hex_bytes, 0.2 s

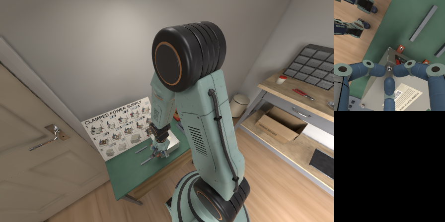R -31 665 289, 0 100 -1, -56 1 83, 14, tips 0 -15 133, 13 7 132, -13 8 132. Base. Camera 769, 0 73 68, 100 0 0

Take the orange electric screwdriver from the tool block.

8018067E3800800800E60800800800800800800800800800800800800
